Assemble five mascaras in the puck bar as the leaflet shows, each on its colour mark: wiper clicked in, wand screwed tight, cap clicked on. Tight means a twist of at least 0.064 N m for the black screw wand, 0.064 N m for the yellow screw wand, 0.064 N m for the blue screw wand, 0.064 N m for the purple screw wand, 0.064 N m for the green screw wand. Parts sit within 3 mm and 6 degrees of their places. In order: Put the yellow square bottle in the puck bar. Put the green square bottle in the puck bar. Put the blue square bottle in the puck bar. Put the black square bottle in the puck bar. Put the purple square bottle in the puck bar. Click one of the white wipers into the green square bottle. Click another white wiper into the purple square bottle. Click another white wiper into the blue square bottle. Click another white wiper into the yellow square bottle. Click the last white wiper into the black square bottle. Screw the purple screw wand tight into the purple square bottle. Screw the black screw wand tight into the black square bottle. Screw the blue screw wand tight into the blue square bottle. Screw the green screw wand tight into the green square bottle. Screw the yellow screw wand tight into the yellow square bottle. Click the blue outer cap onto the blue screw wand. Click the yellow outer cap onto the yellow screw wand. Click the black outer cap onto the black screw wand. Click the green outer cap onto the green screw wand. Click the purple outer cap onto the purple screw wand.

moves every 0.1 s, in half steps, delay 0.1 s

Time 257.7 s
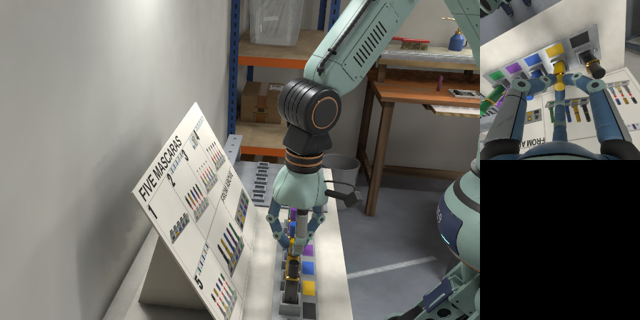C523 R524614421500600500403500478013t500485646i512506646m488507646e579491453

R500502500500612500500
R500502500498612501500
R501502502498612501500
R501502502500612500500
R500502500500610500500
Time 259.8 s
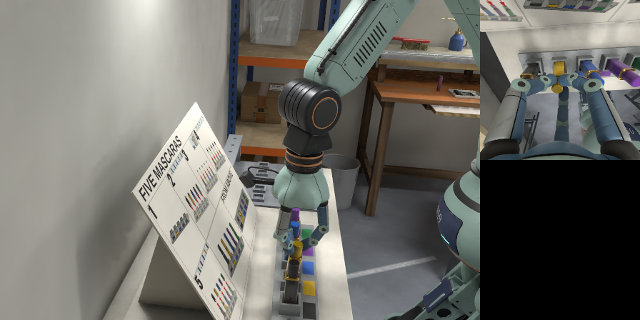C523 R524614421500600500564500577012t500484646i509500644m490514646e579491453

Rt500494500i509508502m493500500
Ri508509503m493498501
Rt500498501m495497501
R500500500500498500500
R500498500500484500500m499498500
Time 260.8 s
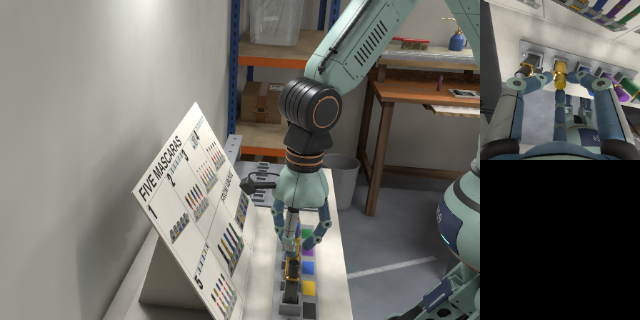C523 R524614421500600500522500598027t500478647i518510646m481511647e579491453

R500500500500436500500
R500500500500454500500t500506500i496498500m504497500
R500500500500476500500
Rt500506500m504497500
Rt500506500i496498500m505498500
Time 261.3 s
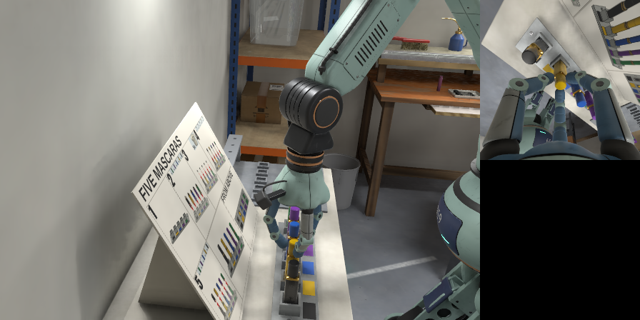C523 R524614421499600500479500598019t500483647i515509646m484509647e579490453

Rt500506500i496498500m505498500
Rt500501499i501500500m502499500
Rt500506497i493496496m507496496
Rt500511494i486492492m513492492
R500502500500502500500
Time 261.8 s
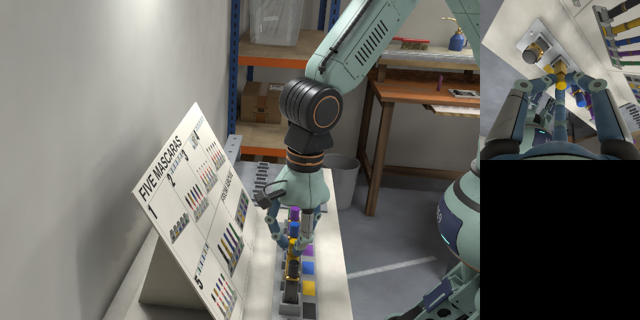C523 R524614421499600500479500598014t500486647i514508647m487508647e579490453

R500502500500516500500t500510495
R500504500500534500500i488493493
R498504501500556500500
R498502501500572500500t500511494i485493492m513491492
R500502500500580500500t500512494i483493491m513489491
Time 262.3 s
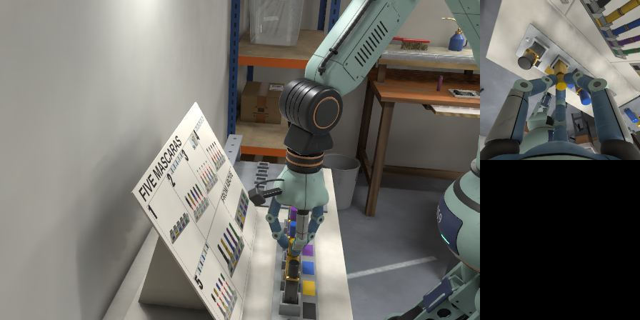C523 R524614421500600500517500598013t500487646i516505646m489509646e579491453

R500502500500580500500t500513493i479494490m513487491
R500502500500566500500i478497490m511485491
R500502500500546500500i477498489m510483491
R501502502500524500500i477500490m509482491
Rt501513493i477502490m508481491
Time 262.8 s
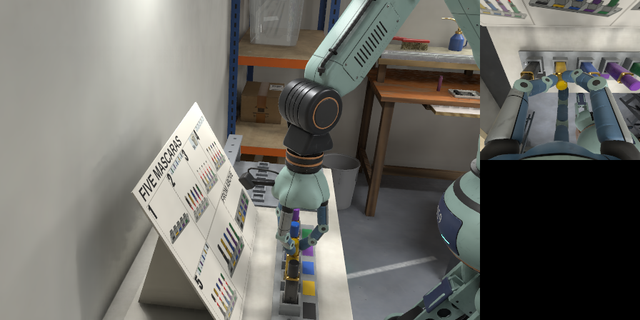C523 R524614421500600500563500577013t500488646i516502646m492512645e579491453

Rt501513493i476503490m507480491
hold
Rt501513493i476504489m507478490
hold
hold
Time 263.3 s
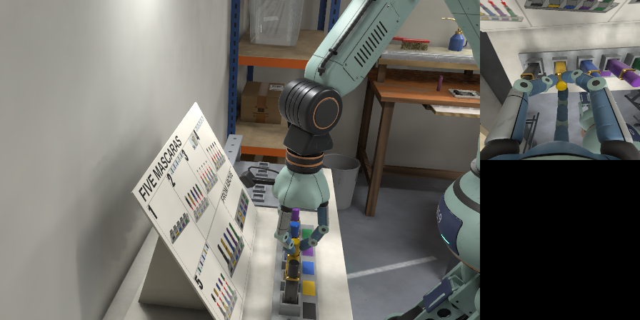C523 R524614421500600500563500577012t500488646i515503645m490511646e579491453

R500502500t501513493i477505490m509477489
Rt501513493i478505491
Rt501513493
R500502500500502500500t501513493
Rt501513493
Rt501513493
Rt502513493
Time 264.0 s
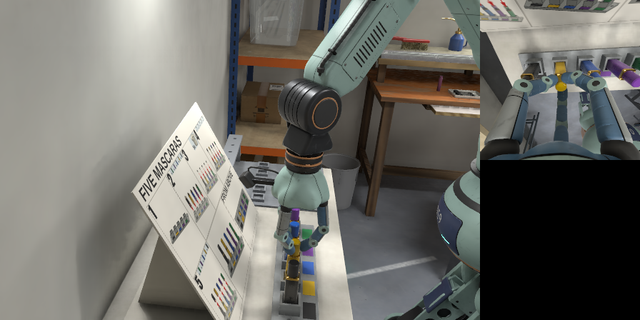C523 R524614421500600500564500577012t500488646i514503645m489511646e579491453

Rt501511494i481504492m508480491
Rt501505498i493500498m505493497
Rt500499500i501500500m499500500
R501500502t500497500i502502500m498501500
Rt500496500i504504500m495501500
Rt500491500i506508501m491501501
Ri506508501m492500500
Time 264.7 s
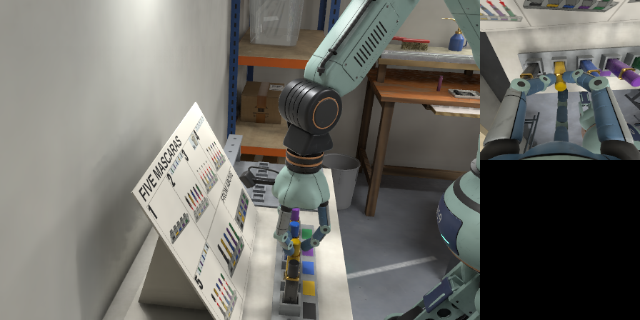C523 R524614421500600500564500577022t500482646i518506645m485513646e579491453

Rt500495500i502505501m495499500
hold
hold
R500498500t500497500i502502500m497501500
R498484501
R499468506500498500500
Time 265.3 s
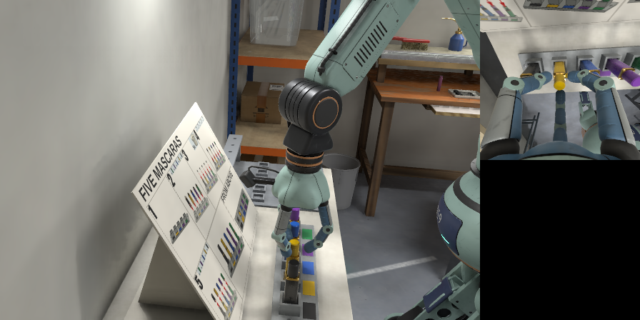C523 R524613421500600500564500577034t500475646i522512646m479513646e579490453

R503456533500474500500
R505454569502444499500
R506464594502418499500
R508478602500400500500
R508492600500390500500
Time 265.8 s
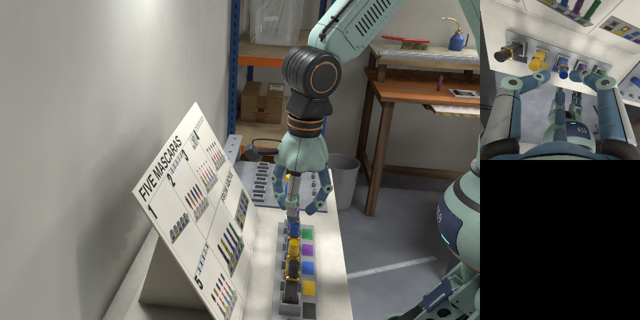C523 R526603440499600500512501599036t500474647i523513646m478513646e586482464

R506498594502388499500
R504504590503388498500
R504506588502390499500
R507510585502390499500
R507512585502388499500
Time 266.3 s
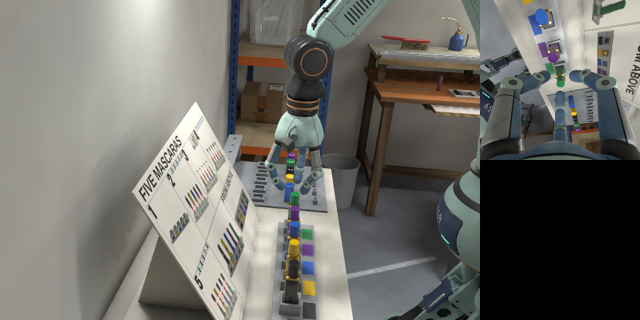C523 R527604464500600499421500561036t500474647i523513646m478513646e589479474

R506516584502388499500
R505518585502388499500
R506522586500390500500
R507530591500388500500
R507542591502394499500
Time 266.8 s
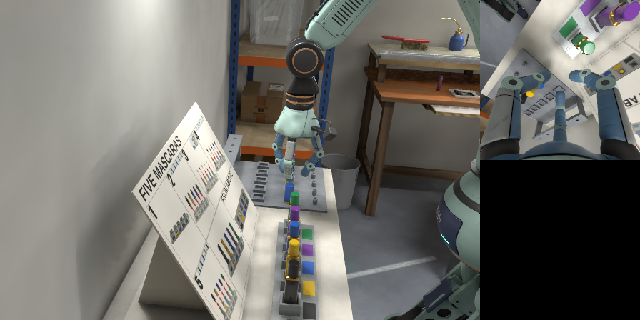C523 R530611490500600499411500454036t500474647i523513646m478513646e586481483

R505552589503402500500
R504552565503428500500
R501544534503460500500
R500528513500482500500
R500510503500494500500
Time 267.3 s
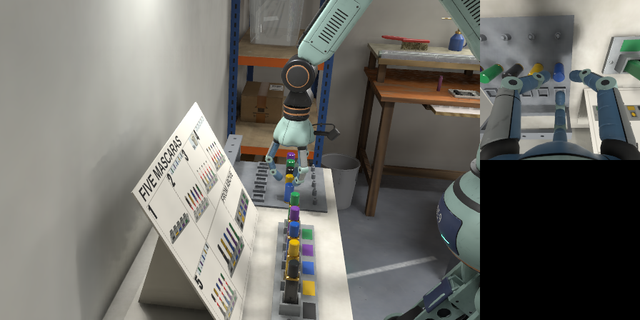C523 R530622502501600499441500419036t500474647i523513646m478513646e579487491

hold
hold
R502508499
R502514499t500505500i496498500m503498500
R502520499
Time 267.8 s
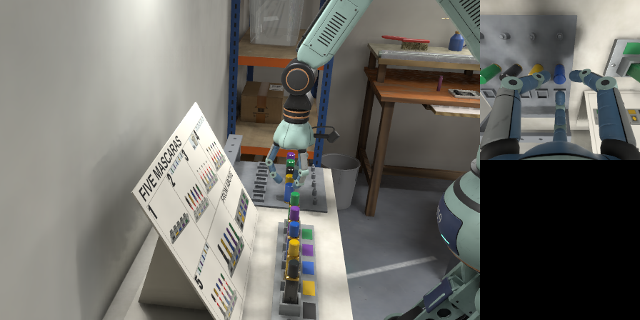C523 R531623502500600500441500419035t500475647i522512646m478513646e578488491

R500522500t500505500
R500520500t500505500i496498500m503498500
R500514500t500505500m503498500
R500508500t500505500i496498500m503498500
Rt500505500i496498500m503498500
